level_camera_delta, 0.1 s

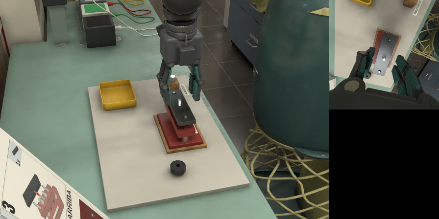R 34 493 759, 0 100 0, 97 0 24, 55. Camera 623, 0 58 81, 100 0 0

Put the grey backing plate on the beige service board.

R500522500500500500499
